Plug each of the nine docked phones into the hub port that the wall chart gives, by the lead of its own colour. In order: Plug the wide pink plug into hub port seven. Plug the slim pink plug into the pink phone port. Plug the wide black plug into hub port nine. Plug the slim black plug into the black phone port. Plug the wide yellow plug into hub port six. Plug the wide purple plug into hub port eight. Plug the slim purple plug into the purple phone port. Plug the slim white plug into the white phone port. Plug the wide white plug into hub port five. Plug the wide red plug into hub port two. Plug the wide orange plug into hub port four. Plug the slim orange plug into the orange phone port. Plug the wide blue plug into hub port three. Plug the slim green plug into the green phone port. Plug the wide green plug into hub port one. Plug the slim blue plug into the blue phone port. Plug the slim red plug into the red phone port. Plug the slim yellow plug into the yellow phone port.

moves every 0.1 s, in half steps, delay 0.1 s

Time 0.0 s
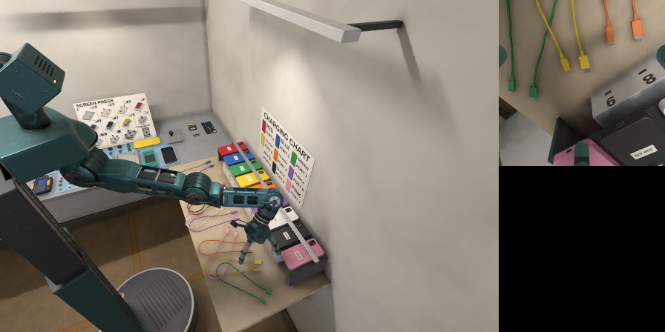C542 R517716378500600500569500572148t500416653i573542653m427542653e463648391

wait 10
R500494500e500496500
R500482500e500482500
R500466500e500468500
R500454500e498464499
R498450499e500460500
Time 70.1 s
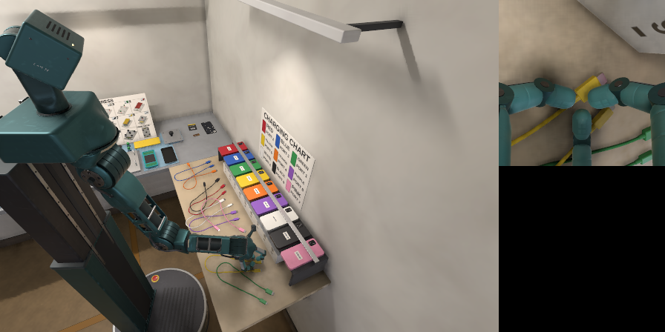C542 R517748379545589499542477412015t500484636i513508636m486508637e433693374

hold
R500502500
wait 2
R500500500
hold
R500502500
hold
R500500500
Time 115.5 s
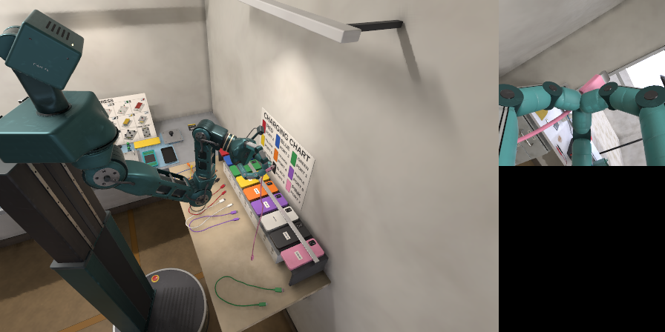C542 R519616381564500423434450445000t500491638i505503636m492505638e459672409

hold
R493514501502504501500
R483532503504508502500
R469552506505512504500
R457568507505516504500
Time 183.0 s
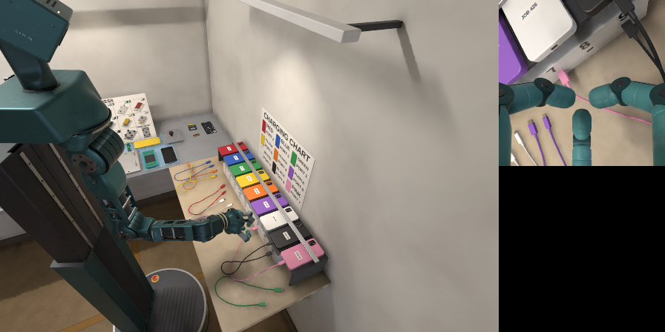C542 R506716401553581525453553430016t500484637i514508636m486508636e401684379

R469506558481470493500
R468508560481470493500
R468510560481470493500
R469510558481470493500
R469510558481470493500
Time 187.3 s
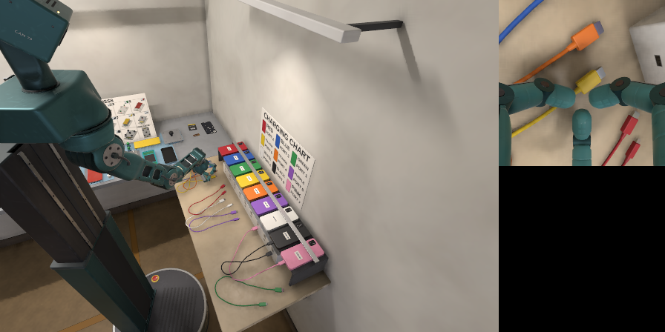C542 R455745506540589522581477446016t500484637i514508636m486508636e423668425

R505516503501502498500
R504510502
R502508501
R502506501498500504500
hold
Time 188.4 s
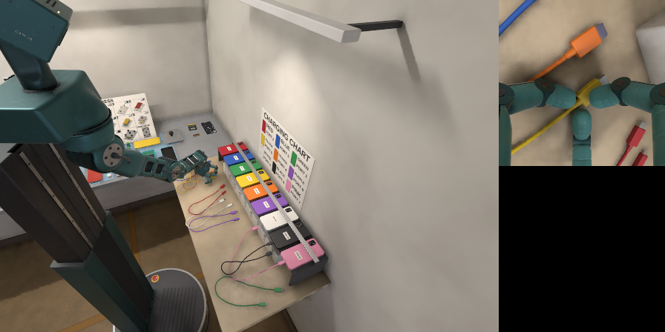C542 R456749507540589521580477444015t500485636i514508636m486508636e426663431

hold
hold
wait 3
Rt500502500i498499500m502499500
R500502500503498499500t500505500i496498500m504498500
hold
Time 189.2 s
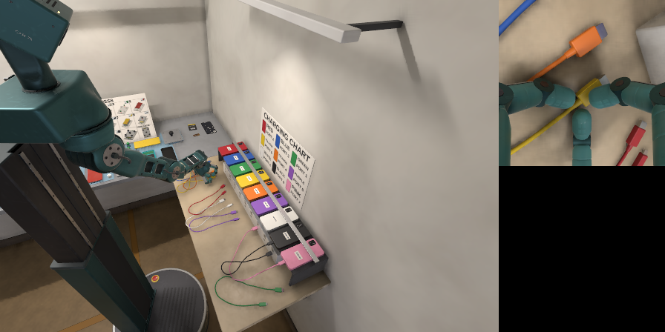C542 R456749507540589521580477444015t500484636i514508636m487508636e426664430

R501502498500500500500t500499500i499500500m501500500
Rt500505497i493496495m507496495
R500502500t500508495i489494492m511494492
Rt500510494i488493491m512493491
Rt500505497i496498498m507496495
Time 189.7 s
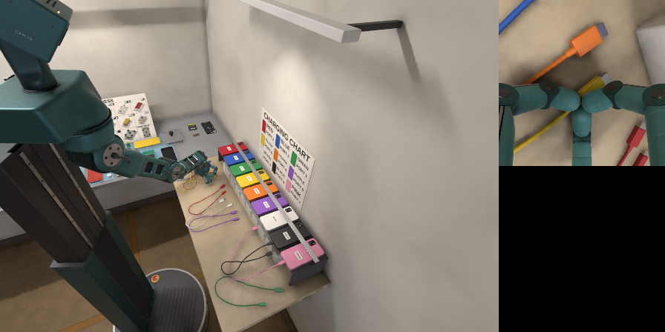C542 R456750507540589522580477445002t500490635i506504633m491505635e426664430

Rt500505497i496497498m508495495
hold
Rt500507496i494497496m510494493
R500498500502502496500t500511493i489494492m515492488
R498490499503504493500t500513491i487492489m517490485
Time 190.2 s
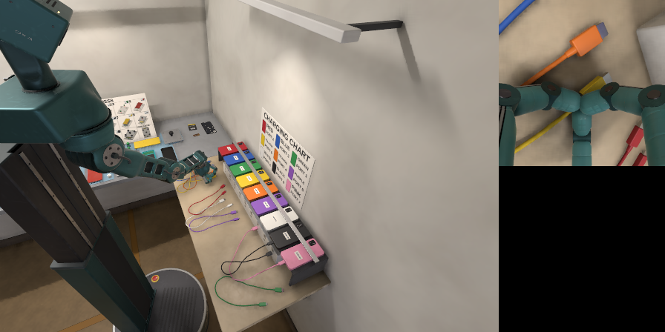C542 R456749507541589522580477444001t500490635i506503633m491505636e425665429

R496476500508506488500t500514490i486492488m518490484
R492460498508506486500i485491487m519489483
R485436493506506487500t500515489i484491486m520489482
R483412490505504489500t500515488i484491485
R481398489m520488481
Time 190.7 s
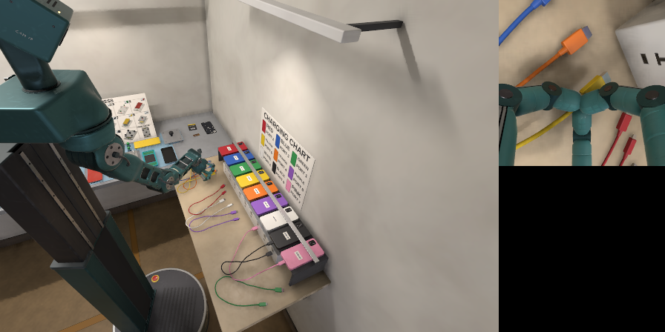C542 R454741507550584524575473440000t500491636i505503634m492505637e419672421

R481396489501502498500t500516488
R483396490501502498500
R480398491500500496500
R478398490502500490500
R476396489506500483500
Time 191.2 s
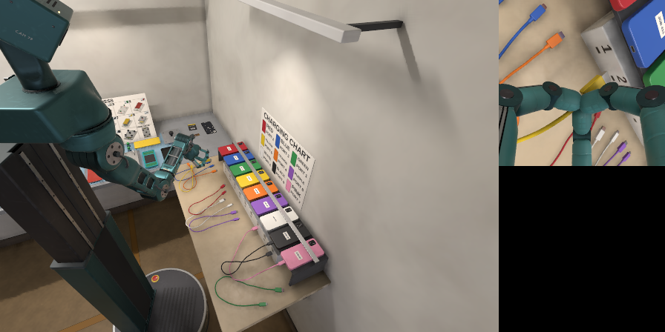C542 R449713503553581525573471438000t500491637i505503635m492505637e415675415

R475400488512500475500
R473404492514502469500
R471410491513502466500
R471414491514500465500
R469412490516500465500
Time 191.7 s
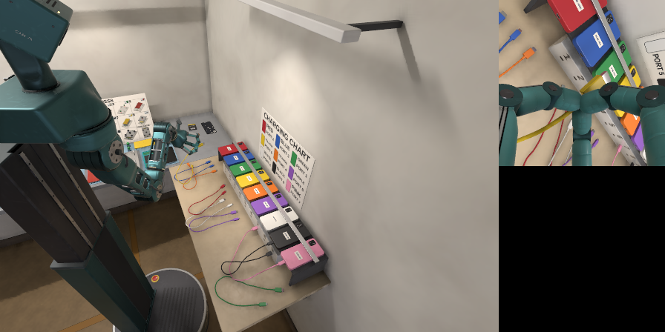C542 R443686501570563533565462435000t500491637i505503635m492505637e409677414

R466406489515500467500
R466404489513500471500
R468402492513500473500
R479398497509502480500
R490398498506502487500
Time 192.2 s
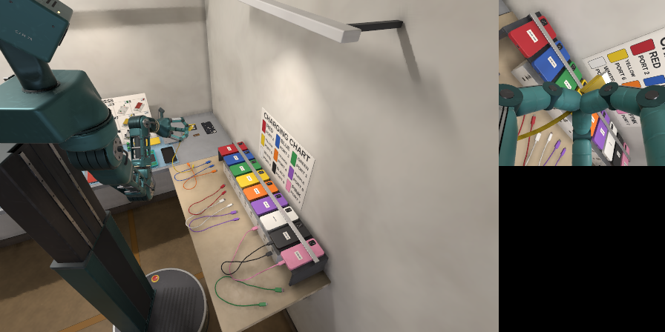C542 R434660498584536540553454429000t500491637i505503635m492505637e401676415

R498396499504500491500
R503398499503502493500
R506400496505504489500
R508402493505508485500
R515408487504518486500
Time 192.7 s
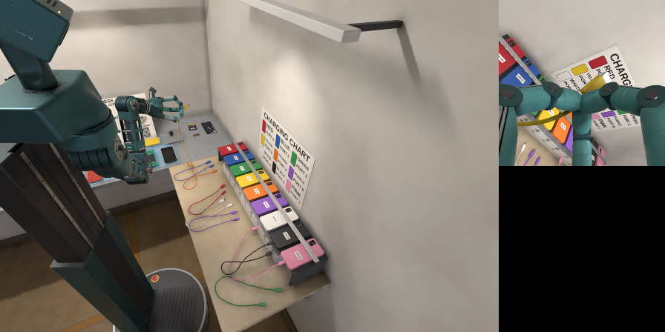C542 R434631498588525540547452426000t500491637i505503635m492505637e397666430

R523416484505528489500
R529428480503532488500
R536440475503534488500
R543452465502530486500
R548462458501524483500
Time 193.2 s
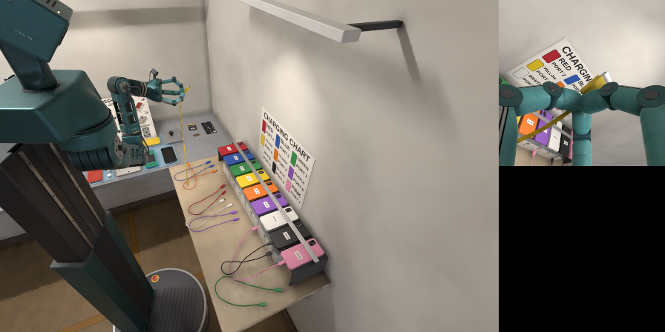C542 R441610492597514518522450416000t500491637i505503635m492505637e393654442

R552472449502520486500
R555482442502522492500
R558488436501528498500
R559492434500534500500
R558496432500536500500
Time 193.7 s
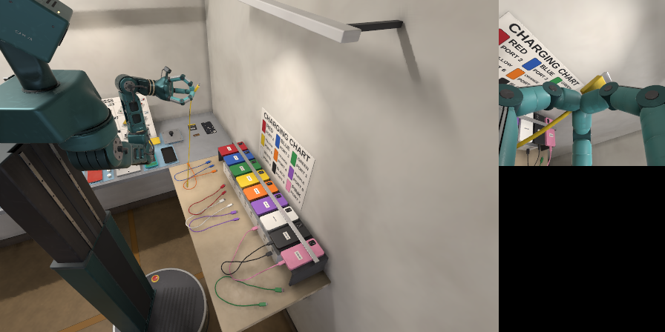C542 R455603477600504496498450413000t500491637i505503635m492505637e399654443

R556498427499538497500
R553500423500536496500
R548500419499534493500
R545500415494530489500
R541502415493526486500
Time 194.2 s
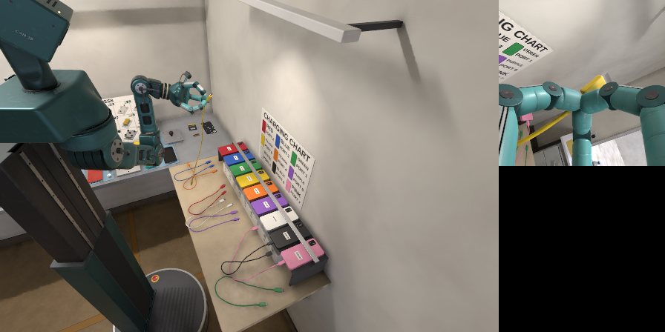C542 R469602456593501463469450419000t500491637i505503635m492505637e409656442

R536502417494528489500
R531502418494532493500
R528500416497536497500
R526500415499536497500
R522502413500536500500
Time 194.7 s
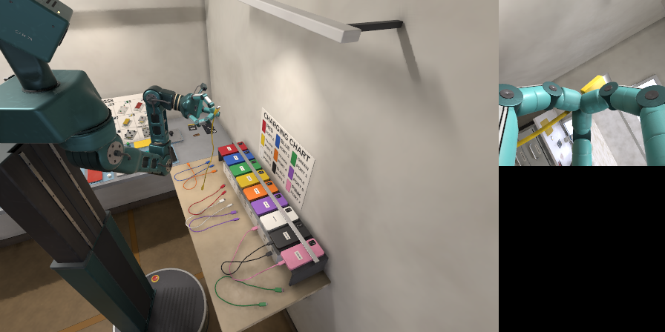C542 R478602432579491439443450435000t500491637i505503635m492505637e418661436

R520502413500536500500
R517500411500538500500
R514500412500538500500
R515502410502538501500
R515504410500536500500
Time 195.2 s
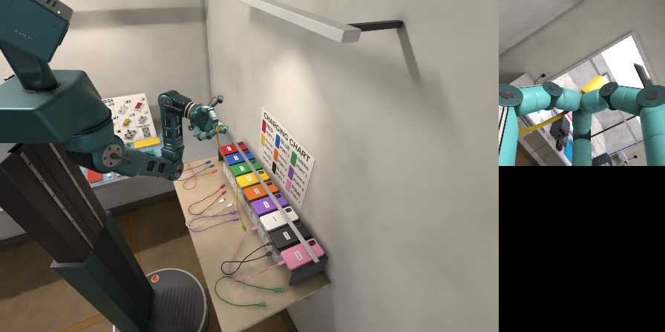C542 R483602405550491414423450461000t500491637i505503635m492505637e433662429

R514506407500534500500
R516506404500534500500
R516508404500534500500
R515510406500532500500
R514514407500530500500
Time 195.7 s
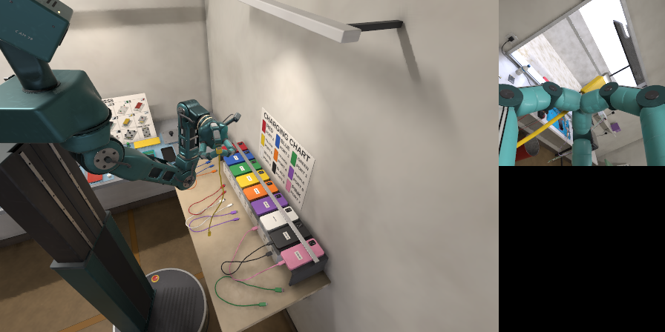C542 R485604381522490403415450485000t500491637i505503635m492505637e444663420

R513518409500528500500
R511520413502526501500
R513518418503522499500
R511516428503510499500
R509516438504498500500
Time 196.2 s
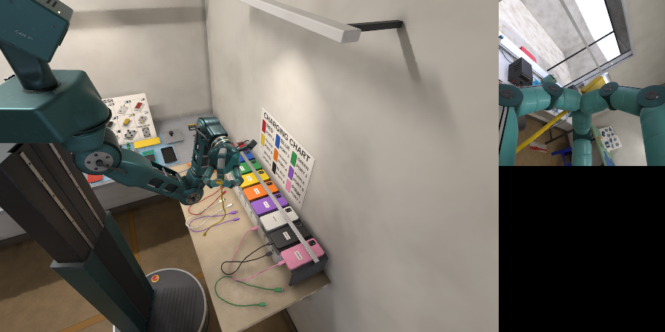C542 R488609357496491400414450508000t500491637i506503635m492505637e453666404

R505512445504492500500
R504508453503492499500
R503506464
R504504473502498501500
R503504479
